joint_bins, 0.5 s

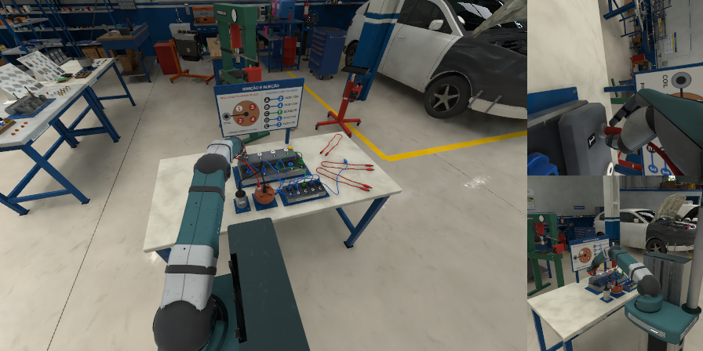R joints 105 66 54 12 -49, -157 -774 935, -52 -21 -83, 38 -92 0, 7, tips 8 31 123, 17 61 125, 6 45 63. Torso joints 673. Base. Head -103 45. Camera -78 93 1627, -16 -69 -71, -98 22 0

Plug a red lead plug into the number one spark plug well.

126 109 141 134 128 28 132 127 129 127 129 128 128 127 131 128 128 128 128 128 128
